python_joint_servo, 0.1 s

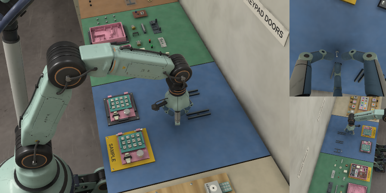R joints -3 11 91 0 64 -72, 508 27 38, 0 1 -100, 25 97 1, 22, tips 0 -19 132, 17 9 133, -17 9 132. Torso joints 25. Base. Camera 288 -640 936, 10 66 -74, 97 -22 -6
arm.servo_j([-0.056, 0.200, 1.582, -0.007, 1.110, -1.256])
arm.gripper.move(0.022)
arm.move_thumb(0.000, -0.019, 0.132)
arm.move_index(0.017, 0.009, 0.133)
arm.move_middle(-0.017, 0.009, 0.132)
torso.move(0.025)
base.move(0.000, 0.000, 0.000)

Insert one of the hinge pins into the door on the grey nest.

arm.servo_j([-0.054, 0.208, 1.589, -0.007, 1.096, -1.258])
arm.move_thumb(0.000, -0.019, 0.133)
